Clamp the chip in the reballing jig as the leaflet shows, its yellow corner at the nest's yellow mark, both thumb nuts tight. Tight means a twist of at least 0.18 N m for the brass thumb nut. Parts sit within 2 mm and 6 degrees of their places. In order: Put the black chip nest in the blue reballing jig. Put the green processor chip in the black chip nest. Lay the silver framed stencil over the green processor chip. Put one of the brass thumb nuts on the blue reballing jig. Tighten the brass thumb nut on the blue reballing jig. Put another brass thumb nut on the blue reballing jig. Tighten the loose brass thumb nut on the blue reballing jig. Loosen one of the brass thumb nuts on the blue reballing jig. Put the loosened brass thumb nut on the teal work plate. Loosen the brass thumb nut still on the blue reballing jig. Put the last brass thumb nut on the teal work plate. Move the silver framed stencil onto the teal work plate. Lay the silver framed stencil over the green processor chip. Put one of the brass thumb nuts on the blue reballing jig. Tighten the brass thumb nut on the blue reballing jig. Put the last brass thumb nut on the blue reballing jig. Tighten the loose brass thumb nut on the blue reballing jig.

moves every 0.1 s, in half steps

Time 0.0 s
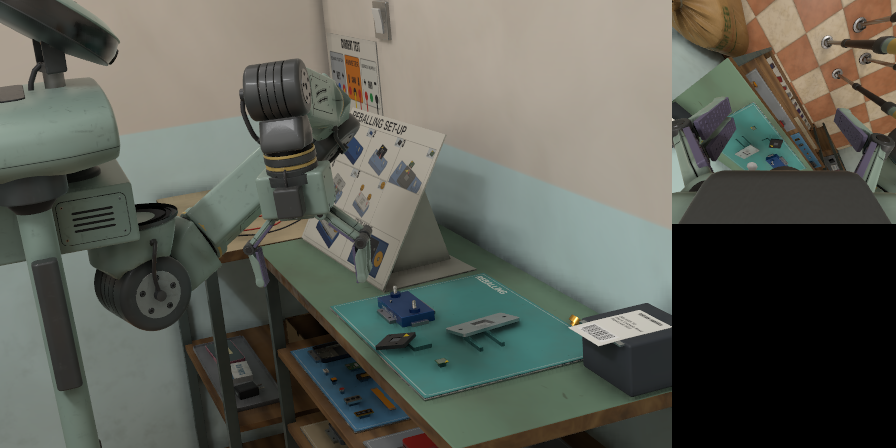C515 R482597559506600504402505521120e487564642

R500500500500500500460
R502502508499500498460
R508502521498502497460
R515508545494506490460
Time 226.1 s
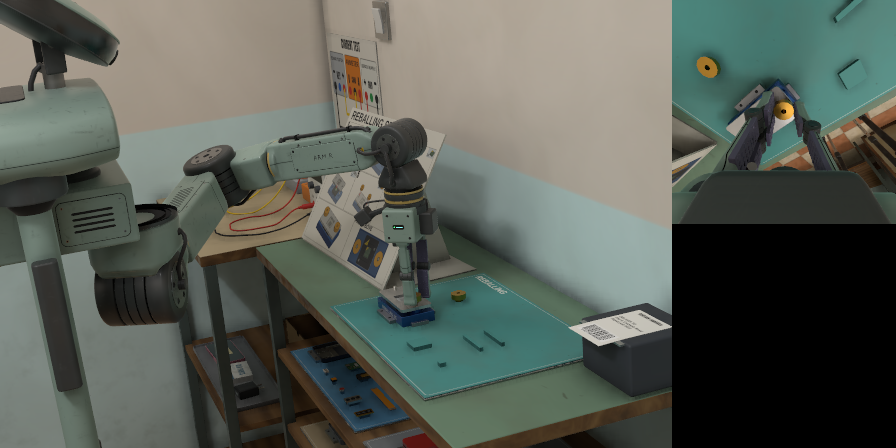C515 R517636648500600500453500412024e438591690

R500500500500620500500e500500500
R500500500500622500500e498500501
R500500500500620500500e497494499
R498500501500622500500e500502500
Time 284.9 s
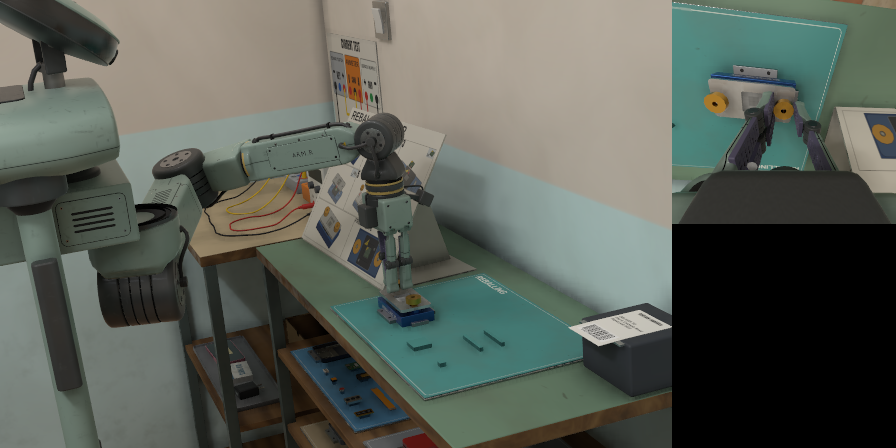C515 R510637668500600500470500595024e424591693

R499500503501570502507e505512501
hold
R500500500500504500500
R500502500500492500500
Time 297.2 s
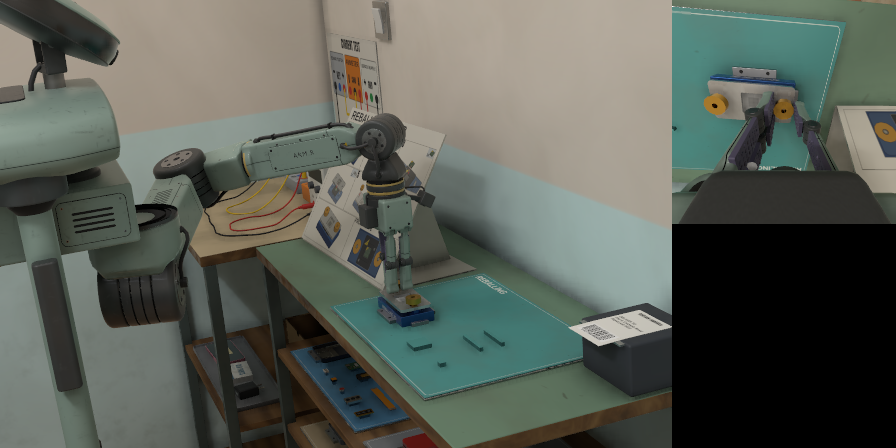C515 R510637668500600500466500594024e424592693

R498500501500526500500
hold
hold
R498500501501520502500e500498500
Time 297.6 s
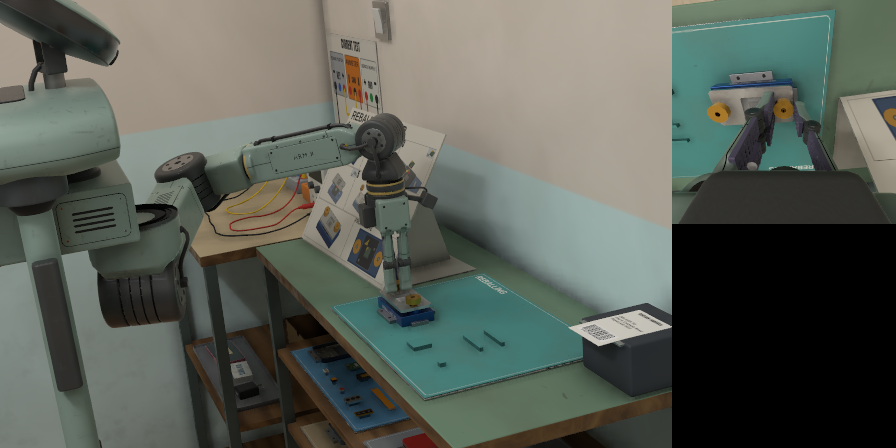C515 R510637668500600500477500597024e425593693

R498500501501536502500
R499500503500526500500
R499500503500510500500
hold
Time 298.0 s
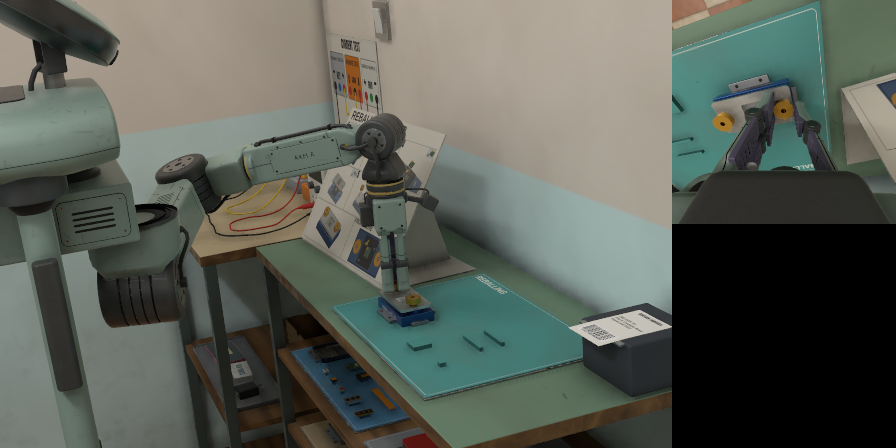C515 R510637668500600500494500600024e425594693

hold
R498500501502500499511
hold
hold
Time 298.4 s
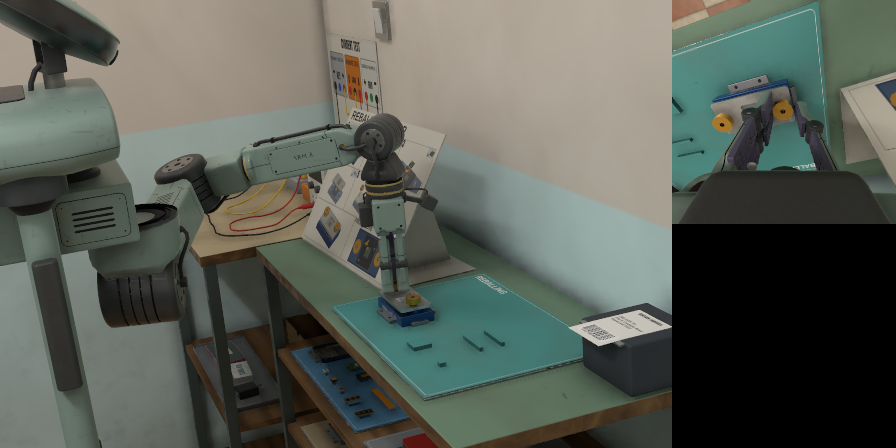C515 R510637669500600500495500600033e425594693

hold
hold
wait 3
R500494500
R500486500
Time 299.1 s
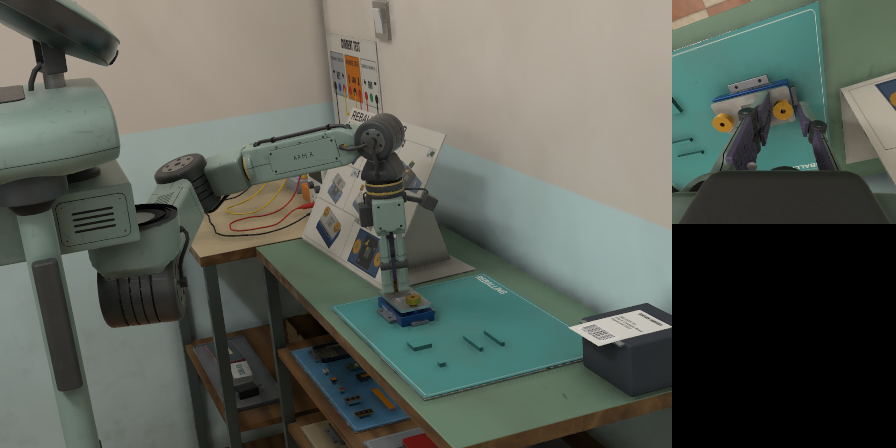C515 R510637669500600500494500600035e425594693

R500478500
R500472500502498499535
R500462500507486491500e484472496
R497448499511470479500e466464494
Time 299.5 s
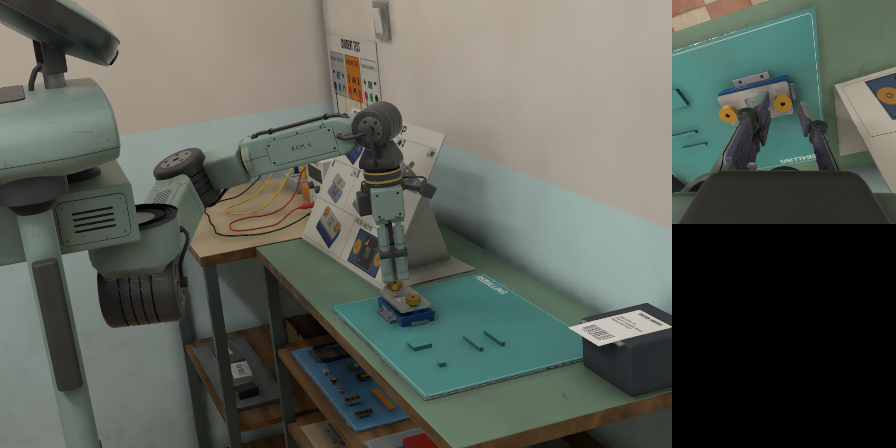C515 R510631669503600502490498600039e424590692

R493436497515450463500e442464493
R492432495518436452500e429466491
R492434495513430443500e423472488
R492436495509430437500
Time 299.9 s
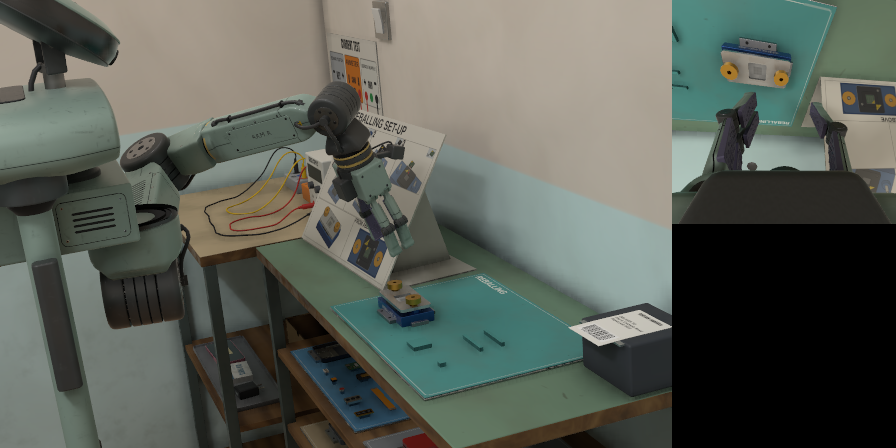C515 R509617668531593521448498585070e410583690

R492450498504442440500
R495466496499452447500
R496484498496468463500
R499498498498482478500
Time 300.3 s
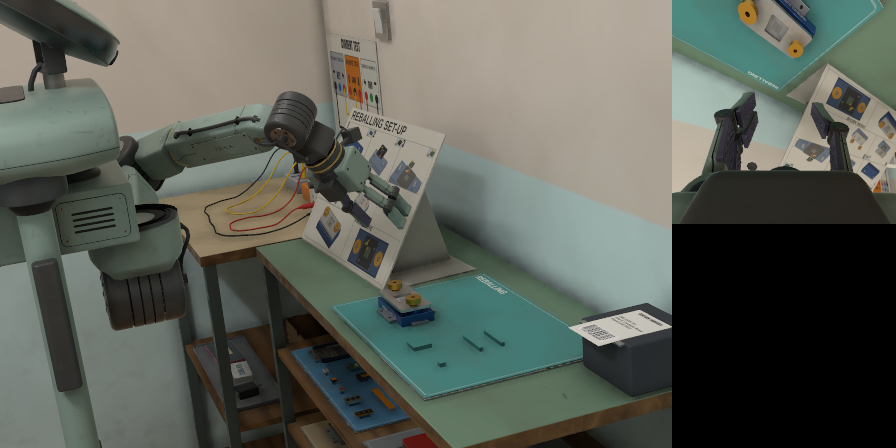C515 R507609667553576537424522562070e399584689

R500502500498492489500
hold
hold
hold
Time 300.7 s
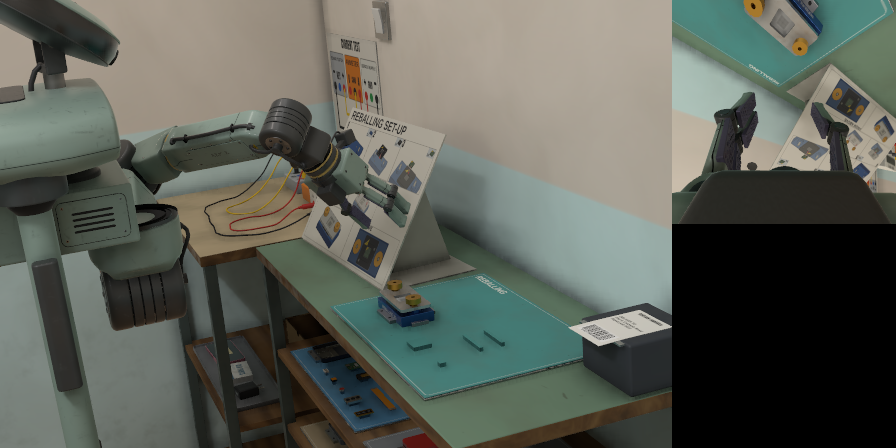C515 R507609667555574539423526559070e398585689

hold
hold
hold
hold
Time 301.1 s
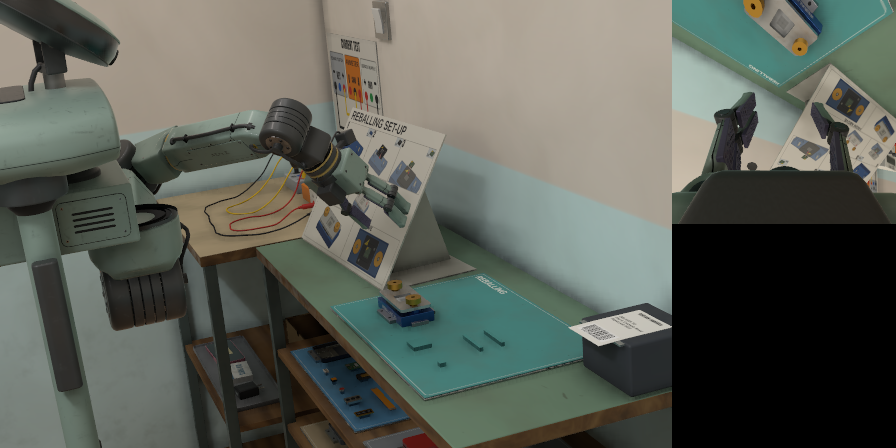C515 R507609667555574539423526559070e398585689

hold
hold
hold
hold
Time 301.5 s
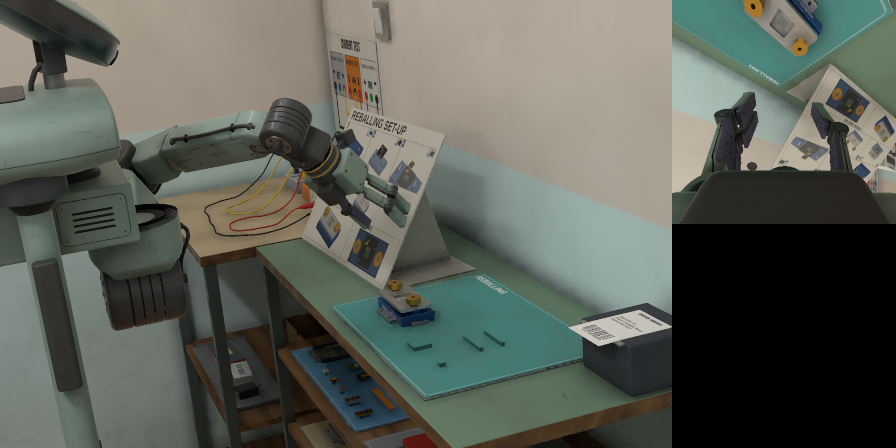C515 R507609667555574538423526559070e398585689

done
